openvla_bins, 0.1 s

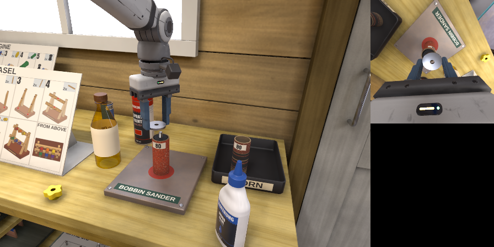R -73 -4 610, -2 91 41, -79 23 -56, 46. Camera 418, 2 -91 -41

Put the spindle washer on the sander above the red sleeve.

130 130 130 127 129 129 85
